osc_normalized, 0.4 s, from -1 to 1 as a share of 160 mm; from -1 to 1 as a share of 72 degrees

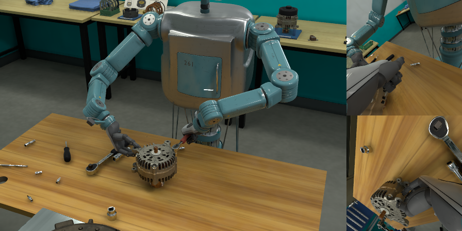R 562 -92 130, 13 99 1, 0 1 -100, 7, tips 19 37 123, 22 66 126, 4 53 121. L 437 91 98, -13 10 -99, 24 97 7, 0, tips 54 -100 78, 24 -43 57, 5 -40 54. Base. Camera 1671 512 958, -81 -33 -48, -38 93 -1

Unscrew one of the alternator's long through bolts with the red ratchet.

[0.000, 0.000, 0.000, 0.000, 0.000, 0.000, 0.99, 0.000, 0.000, 0.000, 0.000, 0.000, 0.000, 0.000, 0.000, 0.000, 0.041, -0.434, -0.006, 0.007, -0.010, 0.456, 1.00, 0.000, 0.000, 0.000, 0.000, 0.000, 0.000, 0.000, 0.000, 0.000, 0.000, 0.000, 0.000]
